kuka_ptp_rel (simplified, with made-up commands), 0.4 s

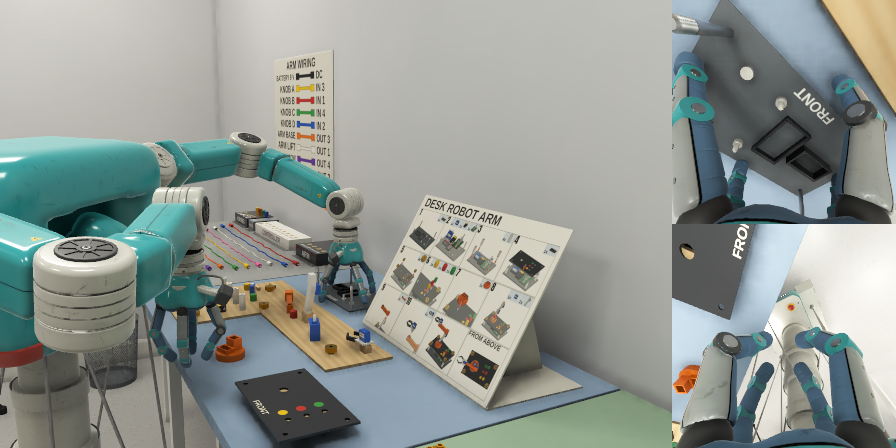R joints 77 34 -67 125 -97 97 86, 306 -72 88, 0 0 -100, -95 -33 0, 34, tips 0 -24 123, 24 0 123, 0 24 123, -24 0 123. L joints 46 90 -62 97 -89 68 -121, 408 525 10, 2 1 -100, -77 -64 -2, 120, tips 0 65 126, 88 0 115, 0 -68 124, -87 0 115. Torso joints 378. Base. Camera 733 -877 450, -24 95 -19, 97 24 -1

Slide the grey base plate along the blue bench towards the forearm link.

R: PTP_REL {A1 -0.04, A2 0.09, A3 0.01, A4 0.21, A5 -0.03, A6 -0.01, A7 0.10}
R: GRIP(33.9)
L: PTP_REL {A1 1.14, A2 1.10, A3 0.80, A4 0.69, A5 1.23, A6 2.06, A7 0.17}
L: GRIP(126.1)
L: SET_thumb({thumb_x 0.0, thumb_y 1.9, thumb_z -0.8})
L: SET_index({index_x 6.0, index_y 0.0, index_z -4.3})
L: SET_middle({middle_x 0.0, middle_y -2.1, middle_z -0.8})
L: SET_ring({ring_x -1.1, ring_y 0.0, ring_z -1.3})
